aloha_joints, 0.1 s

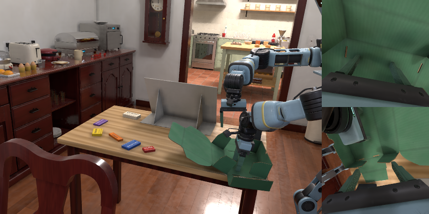R joints 105 14 -102 74 95 -78 -21, 522 -58 141, -10 2 -99, 98 -16 -11, 89. L joints 97 16 -114 79 74 -58 66, 517 80 16, 14 -1 -99, -10 -99 0, 85. Torso joints 460. Base. Camera 846 1183 619, 1 -95 -32, -100 -3 5
[1.689, 0.282, -1.987, 1.377, 1.287, -1.006, 1.148, 0.77, 1.829, 0.249, -1.789, 1.292, 1.659, -1.356, -0.375, 0.81, 0.460, 0.000, 0.000, 0.000]

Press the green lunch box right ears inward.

[1.668, 0.273, -1.994, 1.351, 1.278, -0.987, 1.142, 0.77, 1.829, 0.249, -1.789, 1.288, 1.658, -1.355, -0.378, 0.81, 0.460, 0.000, 0.000, 0.000]
